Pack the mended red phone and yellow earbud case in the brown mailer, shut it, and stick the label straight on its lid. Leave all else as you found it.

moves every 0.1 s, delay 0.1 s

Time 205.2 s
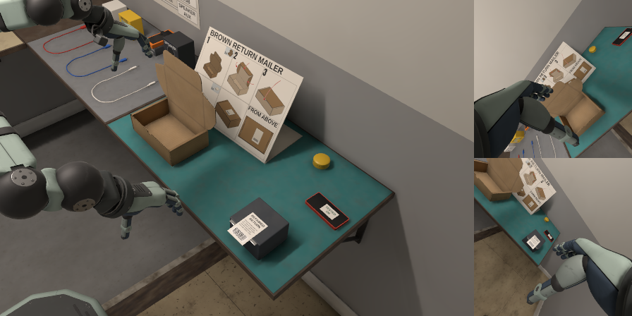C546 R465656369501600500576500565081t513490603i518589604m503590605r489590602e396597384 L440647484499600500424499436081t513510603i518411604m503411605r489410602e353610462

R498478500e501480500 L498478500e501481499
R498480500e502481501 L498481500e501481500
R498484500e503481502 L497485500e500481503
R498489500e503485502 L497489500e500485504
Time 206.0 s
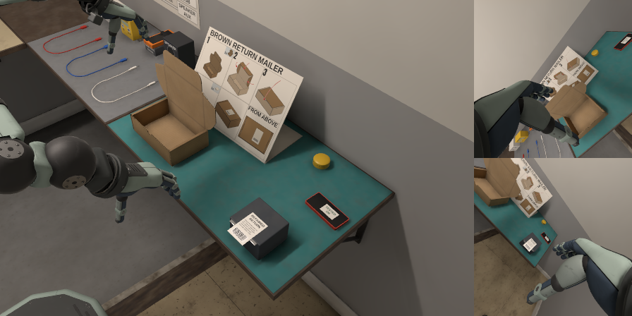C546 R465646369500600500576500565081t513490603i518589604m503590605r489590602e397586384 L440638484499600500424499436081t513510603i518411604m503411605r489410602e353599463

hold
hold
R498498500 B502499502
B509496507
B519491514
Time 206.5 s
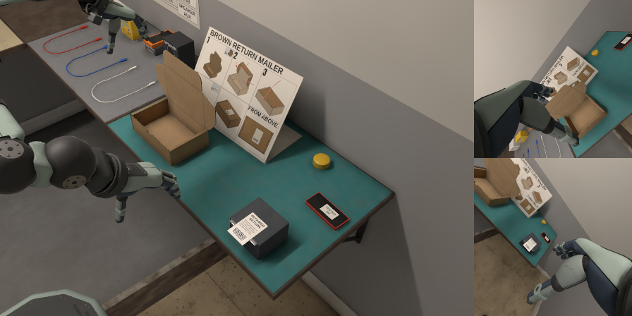C546 R465646370501600500576499565081t513490603i518589604m503590605r489590602e399586385 L439637484499600500424499435081t513510603i518411604m503411605r489410602e354599463

B529486520
B537483526
B543480531
B547478535
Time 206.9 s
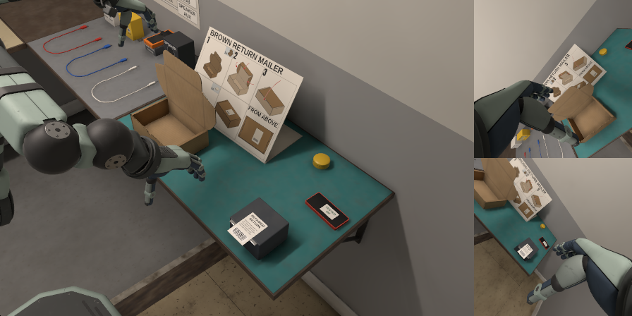C546 R482646384501600500571499570081t513490603i518589604m503590605r489590602e416586396 L448638496499600500429499430081t513510603i518411604m503411605r489410602e366599470

B550478537
B551478537
B549478536
B545479533
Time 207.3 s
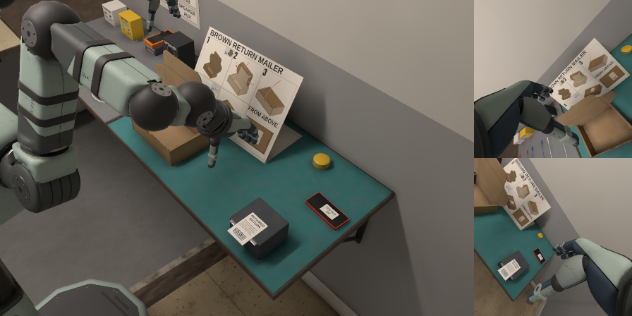C546 R506646409500600500563500578081t513490603i518589604m503590605r489590602e439586413 L460638517499600500437499422081t513510603i518411604m503411605r489410602e381599482

B540482529
B533485524
B524489518
B515493511
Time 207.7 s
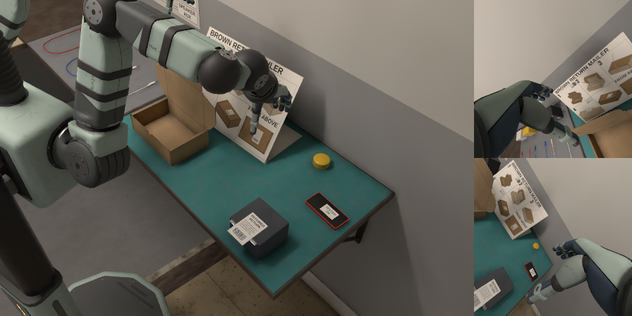C546 R523646430500600500556500583081t513490603i518589604m503590605r489590602e453586426 L468638533499600500444499417081t513510603i518411604m503411605r489410602e390599490

hold
hold
hold
hold
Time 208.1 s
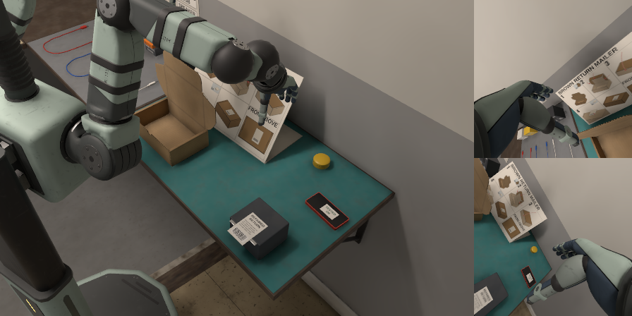C546 R524646432501600500555499583081t513490603i518589604m503590605r489590602e455586428 L467637535499600500445499417081t513510603i518411604m503411605r489410602e390599491

hold
hold
hold
hold
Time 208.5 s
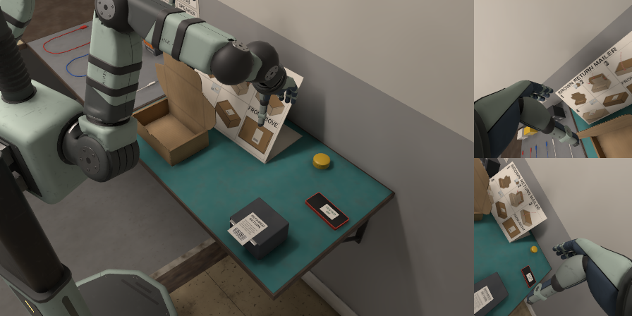C546 R525646433500600500555500583081t513490603i518589604m503590605r489590602e455586428 L468638536499600500445499417081t513510603i518411604m503411605r489410602e391599491

hold
hold
R503507501500501500500t500502501i500498501m500498500r500498500 L493502501500501500500
R509517503500502500500i500499501m500499500r500496500 L487505503500503500500
